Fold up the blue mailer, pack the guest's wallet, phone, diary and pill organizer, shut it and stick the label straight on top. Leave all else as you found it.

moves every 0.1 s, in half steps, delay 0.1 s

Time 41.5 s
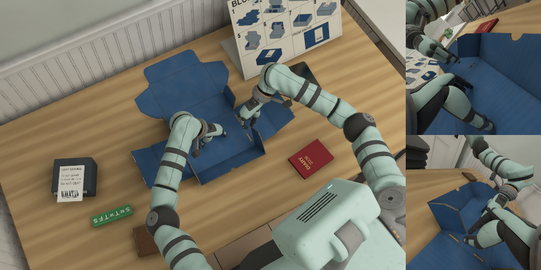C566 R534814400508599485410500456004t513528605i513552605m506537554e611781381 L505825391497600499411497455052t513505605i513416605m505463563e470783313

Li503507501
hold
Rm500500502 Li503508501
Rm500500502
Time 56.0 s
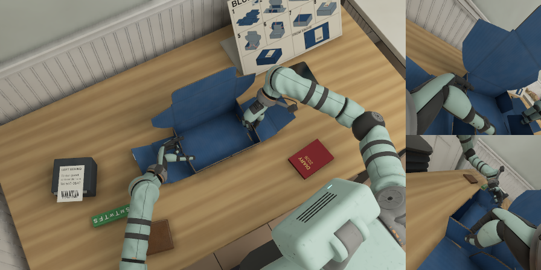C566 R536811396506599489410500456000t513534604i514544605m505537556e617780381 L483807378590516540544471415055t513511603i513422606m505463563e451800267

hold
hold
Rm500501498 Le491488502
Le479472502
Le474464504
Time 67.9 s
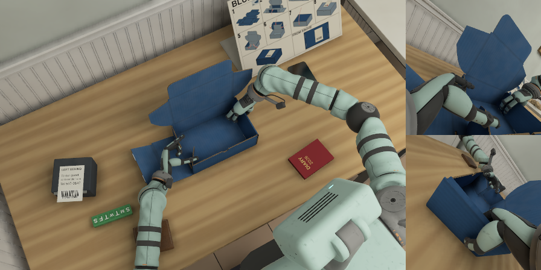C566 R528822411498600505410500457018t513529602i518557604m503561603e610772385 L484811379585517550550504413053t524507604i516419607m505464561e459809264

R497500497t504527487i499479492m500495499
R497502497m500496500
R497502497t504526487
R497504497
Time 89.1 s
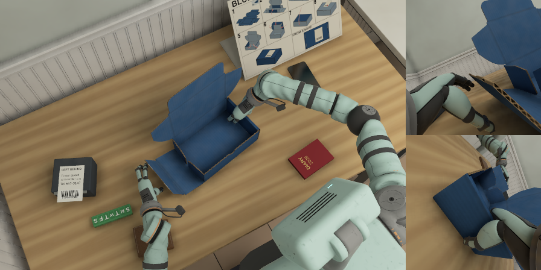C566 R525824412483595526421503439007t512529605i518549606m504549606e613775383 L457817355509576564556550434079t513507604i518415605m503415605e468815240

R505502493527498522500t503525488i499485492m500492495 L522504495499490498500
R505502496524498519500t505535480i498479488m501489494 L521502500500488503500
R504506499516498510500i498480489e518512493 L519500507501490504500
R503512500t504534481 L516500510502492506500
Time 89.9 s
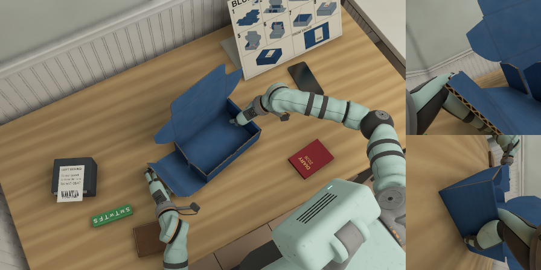C566 R525823411471585544420505440004t514531604i519546605m504547604e622778381 L463819355500576565563551441079t513507604i518415605m503415605e483822243

L504496499501496502500t500497500i500503500m500503500
L523494493504482507500t500495501i500503501m500501500e562522511
L543486489504468515500t500487502i499508501m500504500e596528518
L552470506500478518500t499499500i500501500m500501500e560516533
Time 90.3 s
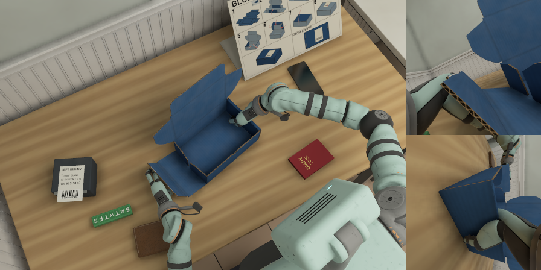C566 R525824411472585544421505440004t514531604i518546605m503547604e622778381 L465819355495575566565553446075t513504604i518418605m503417605e489825244

L549456527493498516500i500499499e499502548
L544454539490518516500t500506499e457494552
L543456542487534516500t501505499e438486550
R503510500 L543462542486542514500i500499500e431478548
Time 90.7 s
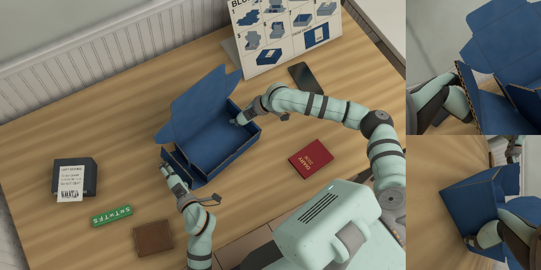C566 R525823411471585544421505440004t514530604i518546605m503547604e622778381 L475811359483575564560560446071t511502605i518419605m503418605e492826253

L541470539488540513500e431472545
L524482522491526508500e455480528
L508492506t501500500e482492510
hold
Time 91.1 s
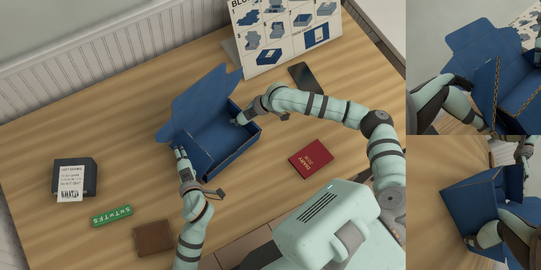C566 R525824411471585544421505439004t514531604i518546605m503547604e622778381 L483805367492580560537558428075t512505604i517417605m503418605e480822261

Lt501499500
hold
Lt501498500
L501498502i501501501
L503498503
hold
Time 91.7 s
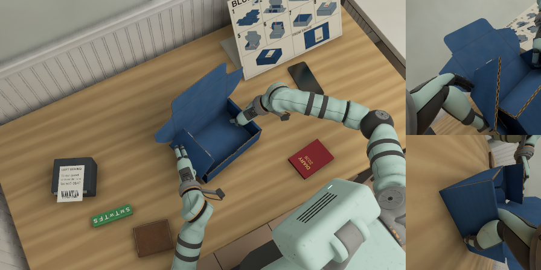C566 R525823411471585544421505439004t514530604i518546605m503547604e622778381 L483805367492580560537558427074t513504604i518417605m503418605e479821261

Lt501498501
Li500501500
hold
L505498506497510503500
L510500515493530504500
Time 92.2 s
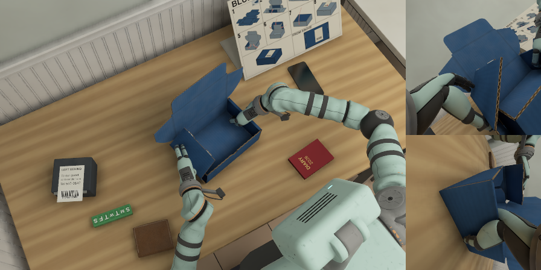C566 R525824411471585544421505439004t514530604i518546605m503547604e622778381 L483805367492580560537558427074t513504604i518418606m503418605e479821262

L514504520487542506500i500500499
L511506519481544506500
L511512519474542506500t500501500
L510516518468538509500t499501500
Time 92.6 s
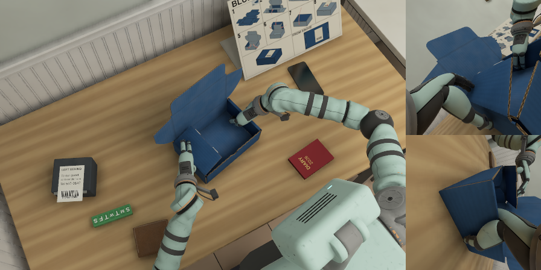C566 R525824411472585544420505440004t514530604i518546605m503547604e622778382 L486807371504585552513552415072t513503605i517418605m503418605e464812265

L509522516464530510500
L509530516458520512500
L506526513464510510500m500502500
L502510506483504504500
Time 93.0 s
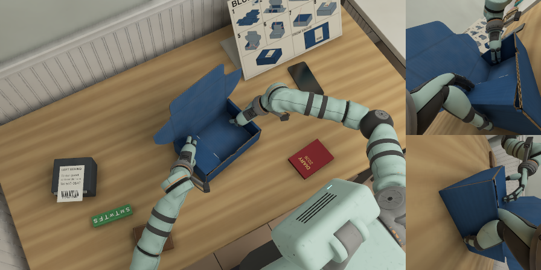C566 R525824411472585544420505440004t514530604i518546605m503547604e622778382 L488812373507595530491531405074t513504605i518418605m503416605e454799276

hold
hold
Lm500503501
L503502503495508504500t500496500i500507501m500501501
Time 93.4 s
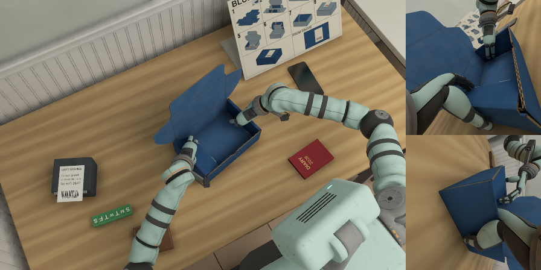C566 R525824411472585545420505440004t514530604i518546605m503547604e622778382 L488814374505598519487519403074t513504605i518418605m503417605e453797279

L502510509488524513500
L502514512483534517500t500502500
L499514511481538511500i500504500m500499500
L496514508482540507500t500495501i500502500m500501500
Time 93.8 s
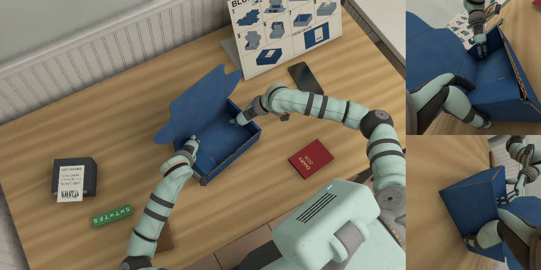C566 R525824411472585545420505440004t514530604i518546605m503547604e622778382 L488816375499599511470510405068t513501605i518424606m503417606e452793284

L494512505487540506500t501488501m500502500
L493512504493540504500
L494510502496540501500t500495500i500502500
L493508501497536503500i500504500
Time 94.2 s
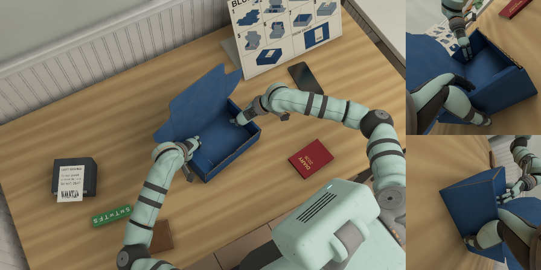C566 R525824411473585545420506440004t514530604i518546605m503547604e622778382 L486820376496600502442500418062t513496606i518425606m503418606e451788289

L494506500501532504500i500505500m500501499
L496502498501522502500t499499499
L495500497m500502500
L495502494t500497499i500503500m500502500
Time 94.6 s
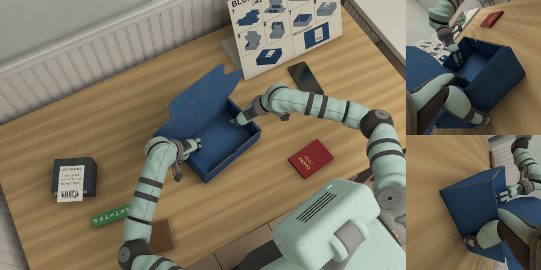C566 R525824411472585545420506440004t514530604i518546605m503547604e622778382 L485821376496600503425499434059t513495605i518428605m503420605e452787292

L496502495500500503500t500495500i500505500m500504500
L497500497t501493500i500506500m500505500
L497500497t500492500i500508500m500505500
Lt500492499i500508499m500505500
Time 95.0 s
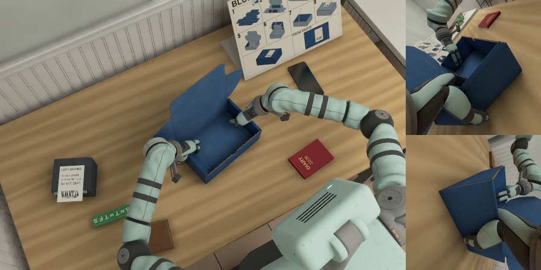C566 R525824411472585545420505440004t514530604i519546605m503547604e622778382 L484822376495600503424498435051t513490605i518430606m503423605e452787291

Lt500493499i500509499m500506500
R502498499500500500500 Lt500494499i500509499m500506500
Lt500494499i499509499m500506500
Lt500495499i499510499m500505500
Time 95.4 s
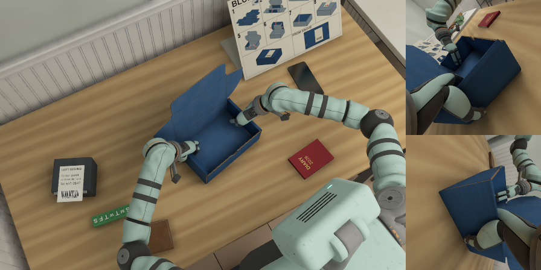C566 R526823411473586543421506440003t513531604i518546605m503547604e622777382 L484822376495600503424498435037t513482604i518435605m503430605e452787291

Lt500495500i499510499m500504500
Lt501494499i500511498m500504499
Lt501492498i500511498m500504499
Lt501491498i500513498m500504499
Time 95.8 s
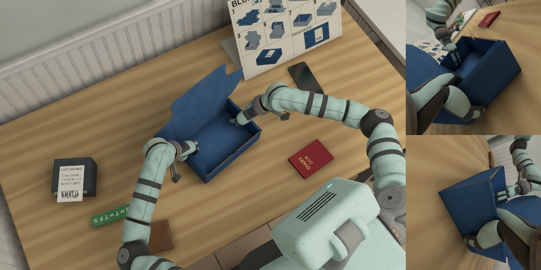C566 R525823411472586544420505440003t513531604i518546605m503547604e622778382 L484822376495600503424498435030t513479604i518438605m503435605e452787291

L499496498502500499500t501490498m500504500
L495496497502498496500t501489497i499514497
L493496495502496496500t501487497i499514497m500504500
L493498495t501487496i499516496m500505499
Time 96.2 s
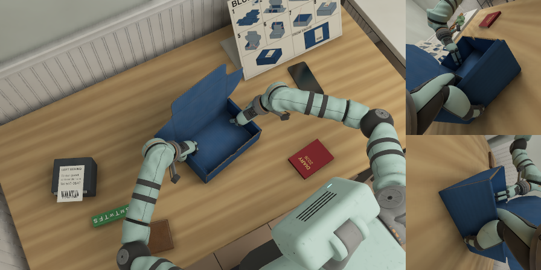C566 R525823411472585544420505440003t513531604i518546605m503547604e622778382 L483822376496600503425499434024t513476603i518440606m503439605e451787290

L496500495t501487496i499517495m500506498
L496502495t501487496i499518495m500506498
L496502495t502486496i499518495m500506498
L499502496
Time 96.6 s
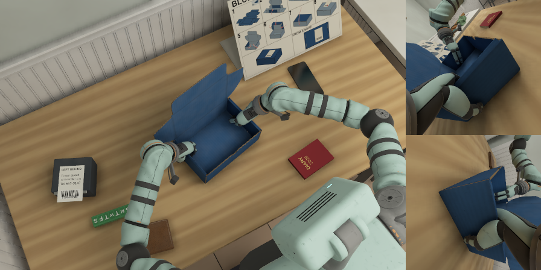C566 R525823411472585544420505440003t513531604i518546605m503547604e622778382 L482822375497600504425500433018t513472602i518442606m503441604e451788289

L499504496t502486496i500519494m500506499
L497504497t502485494i500520493m500507498
Lt502484494i499520493
Lt502483493i498520492m500507498
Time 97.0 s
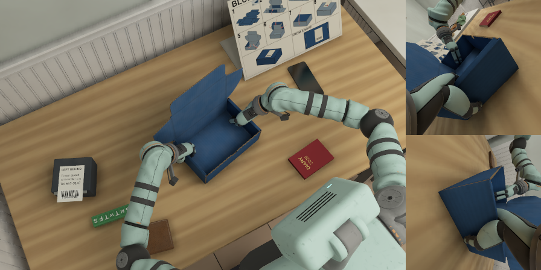C566 R525823411473586544420506440003t513531604i518546605m503547604e622778382 L482823375497600504425500433013t513470602i518445606m503444604e451788288

hold
Lt502485494
hold
hold
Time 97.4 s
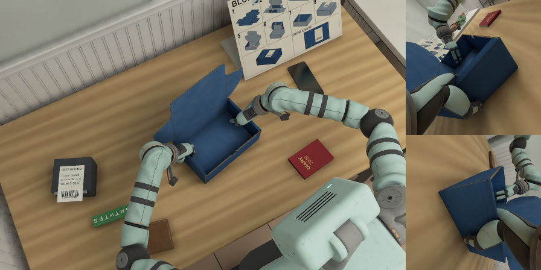C566 R525823411473586544420506440003t513531604i518546605m503547604e622777382 L482823375497600504425500433010t513468602i519447605m503446604e451788288

hold
L502498496
hold
Lt503484494i498520492
Lt502486495i498519493
hold
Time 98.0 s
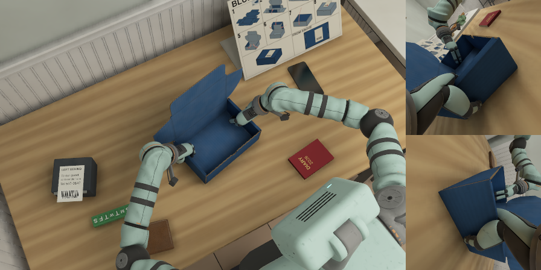C566 R525823411473586544420506440003t513531604i518546605m503547604e622777382 L482823374497600504426500433009t513468602i519447605m503446604e451788288

Li498519492
L503500497506500508500
L505502496517500517500
L503502495527502522500t503484494i499520492
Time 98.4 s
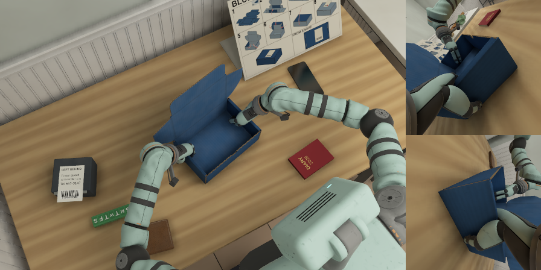C566 R525823411473586544420506440003t513531604i518546605m503547604e622777382 L482824374494600506426500433009t512468602i517447606m503446604e451788287

L505502493528502524500t504481491i499521490m501506497
L505502493528500524500t504478490i500523489m501507497
L505506493529500522500t505476488i499523488
L503508495532500520500t503474487i496523489m500507498
